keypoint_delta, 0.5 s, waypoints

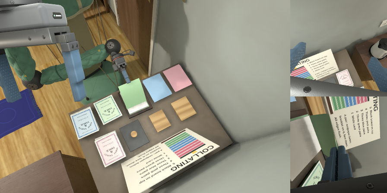R -77 900 454, 42 29 -86, 13 -96 -26, 1. L -154 268 114, 11 69 -72, -97 21 6, 110. Base. Camera 1859, 2 93 38, 100 -2 0

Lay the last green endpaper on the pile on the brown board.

R506537489483564533486577527 L500500500500500500500500500 B500500500
